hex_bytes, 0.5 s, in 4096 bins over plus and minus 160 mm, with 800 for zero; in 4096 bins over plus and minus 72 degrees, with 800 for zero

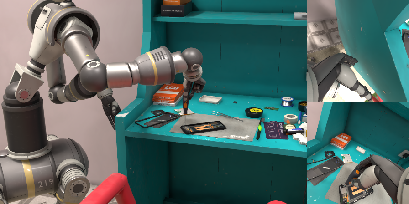R 104 535 1543, -22 97 12, 45 -1 89, 14, tips 13 24 105, 20 52 106, 5 50 105, -9 37 47, -18 35 43. L -156 679 1697, 25 41 -88, -31 -83 -47, 81, tips 13 10 103, 18 -89 104, 3 -89 105, -11 -90 102, -24 -88 86. Camera 1407, -1 34 94, 100 3 0

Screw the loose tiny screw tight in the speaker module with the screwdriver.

7F27E68277968029C4FFF800800800800800800800800800800800800800800800800800800800800800000800800800800800800800800800800800800800800800
